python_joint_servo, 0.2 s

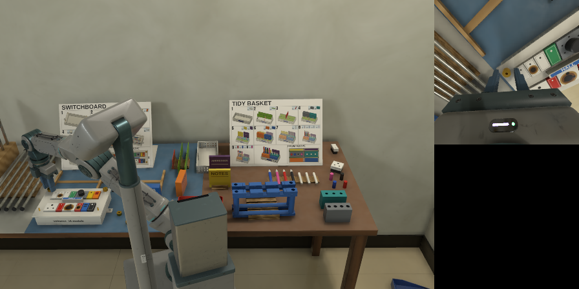R joints -54 48 -21 56 15 78 86, 527 456 75, 0 0 -100, -76 -65 0, 32. Torso joints 318. Base. Camera -884 161 1064, 81 -24 -54, -30 -95 -2
arm.servo_j([-0.941, 0.842, -0.360, 0.978, 0.270, 1.363, 1.507])
arm.gripper.move(0.032)
torso.move(0.318)
base.move(0.000, 0.000, 0.000)

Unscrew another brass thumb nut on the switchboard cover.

arm.servo_j([-0.991, 0.854, -0.467, 0.989, 0.350, 1.362, 2.034])
